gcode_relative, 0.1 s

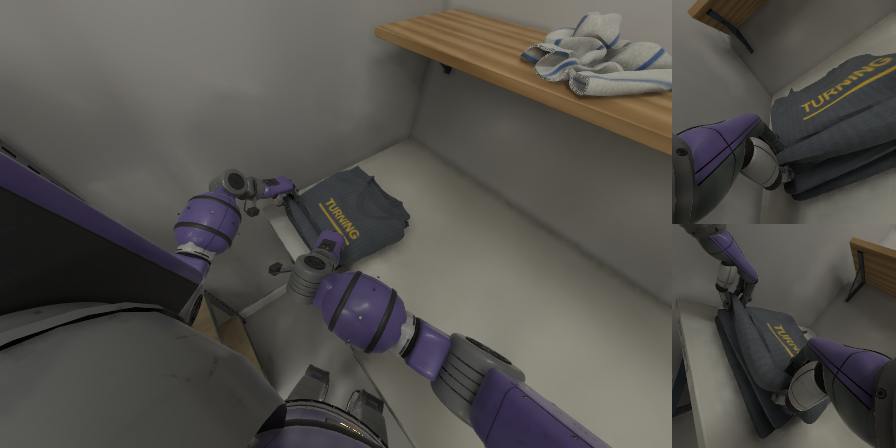R 339 161 863, 21 2 -98, 97 8 22, 5, tips 19 38 124, 19 60 125, 5 56 124, -13 51 121. L 457 348 863, 19 -9 -98, -88 42 -21, 4, tips 16 -37 124, 21 -57 125, 4 -56 126, -13 -50 122. Base. Head 23 54. Camera 71 26 1423, 54 23 -81, 39 -92 0

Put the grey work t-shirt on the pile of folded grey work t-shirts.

T1 G91 G1 X0.1 Y-0.1 Z4.0 A0.0 B0.0 C0.0 S0.0
T2 G91 G1 X-0.1 Y0.0 Z3.7 A0.0 B0.0 C0.0 S0.0
